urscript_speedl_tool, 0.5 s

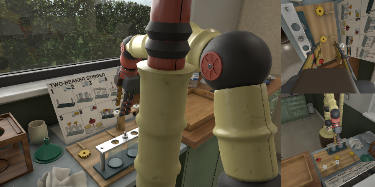R -67 385 794, -17 95 28, -51 -32 80, 51. Base. Camera 601, 1 38 93, 100 -4 0

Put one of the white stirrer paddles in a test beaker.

speedl(in_tool([-0.060, 0.132, 0.092, 0.32, 0.20, 0.31]), a=5)
rq_move(157)
set_base([0.000, 0.000, 0.000])
